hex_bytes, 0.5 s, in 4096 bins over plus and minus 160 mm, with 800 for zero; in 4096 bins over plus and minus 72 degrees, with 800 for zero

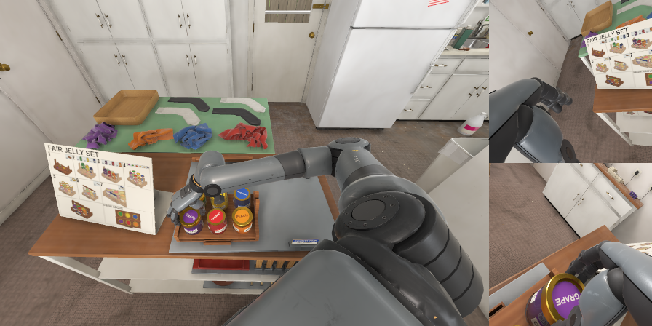R -185 575 305, 0 100 0, -95 0 -33, 62, tips 16 7 124, 27 85 125, 6 86 124, -13 41 57. L -554 248 -20, 0 100 0, 57 0 -82, 96, tips 17 13 122, 29 -106 123, 6 -107 125, -18 -107 121. Base. Head -35 46. Camera 693, 0 72 69, 100 0 0

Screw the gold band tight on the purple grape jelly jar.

80480A7D67FF8028027D17EA6FF80D80D87E80180086480F8008008008077F8800800800800000800800800800800800800800800800800800800800800800800
